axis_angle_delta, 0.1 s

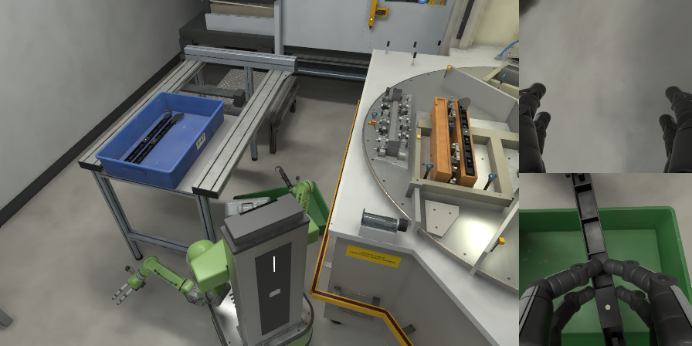R 528 -520 293, 58 -14 -80, -23 -97 0, 0, tips 18 -10 143, 18 6 142, -18 18 146, -18 -20 146. L 416 596 181, 6 70 -71, 60 -59 -54, 126, tips 18 74 147, 18 -74 147, -18 -74 147, -18 74 147. Camera -792 308 1918, 67 -30 -68, -44 -90 -4

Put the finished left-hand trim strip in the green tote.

right position: 0.5 1.1 -1.3; rotation: 0.04 0.12 0.99 8.6; gripper: 0.1; thumb: 0.0 0.0 0.0; index: 0.0 0.0 0.0; middle: 0.0 -1.3 -0.4; ring: 0.0 1.3 -0.5
left position: 0.0 0.0 0.0
